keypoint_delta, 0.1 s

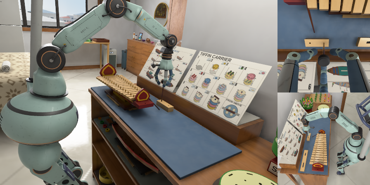R 173 342 1124, 0 100 0, 0 0 100, 39, tips 0 -28 146, 24 14 146, -23 14 146. Base. Camera 501, 2 34 94, 100 -7 0

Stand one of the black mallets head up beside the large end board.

R500510500500500496500500505t500499501i501500501m499501501 B500500500
